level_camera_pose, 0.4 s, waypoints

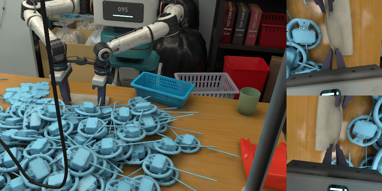R -313 735 1155, 8 100 4, -14 5 -99, 14. L -159 735 1133, -6 100 6, 15 -5 99, 14. Camera 749, 2 52 86, 100 -3 0
R422684539508600504486505401014 L460684533494600506515495599014

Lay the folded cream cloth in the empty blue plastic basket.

R422685541508600504485505401000 L461685535494600506515495599000
